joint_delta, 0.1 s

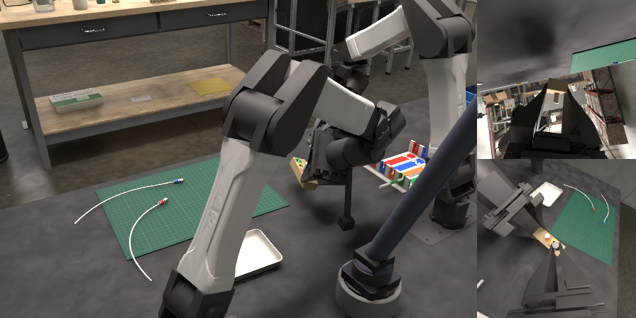R joints -2 17 108 74 36 40, 316 -153 130, -17 82 -55, 83 42 37, 11. L joints 79 29 93 36 143 37, 259 -97 57, 82 -7 -56, 32 88 36, 31. Camera -334 463 581, 73 -46 -51, -54 -84 -1

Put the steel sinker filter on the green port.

R513520504477495512490 L500500500500500500490
